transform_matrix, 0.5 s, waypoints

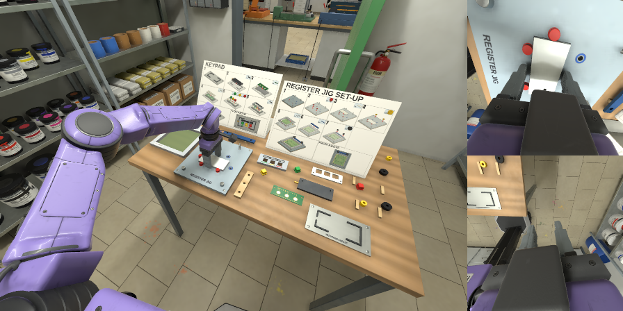R 435 -547 1194, 0 0 -100, 3 -100 0, 36. L 618 251 917, 0 0 -100, 98 -19 0, 68. Base. Head 16 45. Camera 129 22 1471, 68 19 -71, 27 -96 0
right matrix: 1.000 0.031 0.000 0.435 0.031 -1.000 0.001 -0.547 0.000 -0.001 -1.000 1.194; gripper: 0.036
left matrix: 0.185 0.983 -0.001 0.618 0.983 -0.185 0.001 0.251 0.000 -0.001 -1.000 0.917; gripper: 0.068
base: 0.000 0.000 0.000
head: 0.278 0.786

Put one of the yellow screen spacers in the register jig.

right matrix: 0.810 0.587 -0.005 0.488 0.587 -0.810 0.000 -0.468 -0.004 -0.003 -1.000 1.106
left matrix: -0.060 0.998 0.002 0.535 0.998 0.060 -0.003 0.368 -0.003 0.002 -1.000 1.009
head: 0.276 0.787
